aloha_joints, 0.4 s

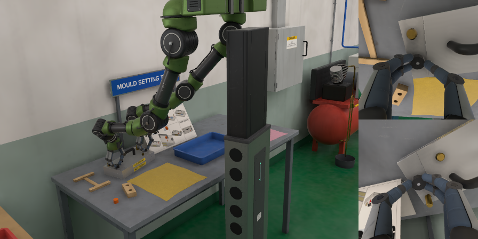R joints -25 34 38 -29 -98 -46, 574 -48 70, 3 2 -100, 28 96 3, 20, tips 0 -20 144, 12 16 145, -12 18 146. L joints 6 18 65 38 -94 73, 556 204 72, 1 1 -100, -17 -99 -1, 22, tips 0 20 145, 12 -18 146, -12 -19 146. Torso joints 830. Base. Camera -740 1349 833, 57 -76 -30, -81 -59 -5
[0.102, 0.315, 1.128, 0.658, -1.633, 1.274, 0.17, 0.000, 0.020, 0.145, 0.012, -0.018, 0.146, -0.012, -0.019, 0.146, -0.434, 0.600, 0.666, -0.500, -1.713, -0.798, 0.16, 0.000, -0.020, 0.144, 0.012, 0.016, 0.145, -0.012, 0.018, 0.146, 0.830, 0.000, 0.000, 0.000]

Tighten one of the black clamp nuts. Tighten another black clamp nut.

[0.016, 0.467, 0.893, 0.249, -1.970, 0.390, 0.05, 0.000, 0.001, 0.138, 0.012, -0.002, 0.141, -0.012, -0.004, 0.141, -0.320, 0.642, 0.601, 0.094, -1.833, 0.140, 0.04, 0.000, 0.009, 0.130, 0.012, -0.003, 0.138, -0.012, -0.007, 0.136, 0.830, 0.000, 0.000, 0.000]
